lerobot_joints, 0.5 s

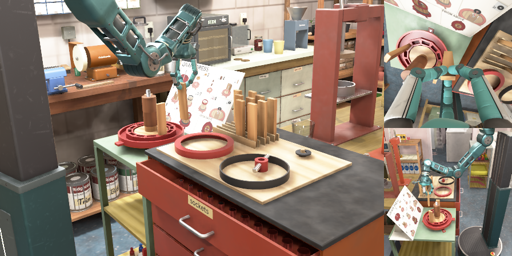R joints -5 36 84 34 -99 132, 574 100 150, -3 -1 -100, -41 -91 3, 9, tips 0 -10 149, 8 5 150, -16 9 153. Torso joints 834. Base. Camera -541 -871 481, 73 61 -32, 63 -77 -4
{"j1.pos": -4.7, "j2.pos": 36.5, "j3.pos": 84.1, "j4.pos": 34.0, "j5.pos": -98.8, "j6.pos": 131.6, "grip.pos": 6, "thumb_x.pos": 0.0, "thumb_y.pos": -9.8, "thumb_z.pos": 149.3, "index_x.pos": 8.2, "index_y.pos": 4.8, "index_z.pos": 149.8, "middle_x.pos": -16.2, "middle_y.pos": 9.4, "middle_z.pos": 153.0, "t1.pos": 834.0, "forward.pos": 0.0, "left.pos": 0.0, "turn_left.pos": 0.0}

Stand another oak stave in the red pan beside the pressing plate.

{"j1.pos": -16.2, "j2.pos": 44.0, "j3.pos": 64.4, "j4.pos": 33.1, "j5.pos": -87.6, "j6.pos": 127.7, "grip.pos": 0, "thumb_x.pos": 0.0, "thumb_y.pos": -3.8, "thumb_z.pos": 145.5, "index_x.pos": -3.0, "index_y.pos": -1.5, "index_z.pos": 142.5, "middle_x.pos": 2.5, "middle_y.pos": -1.0, "middle_z.pos": 142.1, "t1.pos": 834.0, "forward.pos": 0.0, "left.pos": 0.0, "turn_left.pos": 0.0}
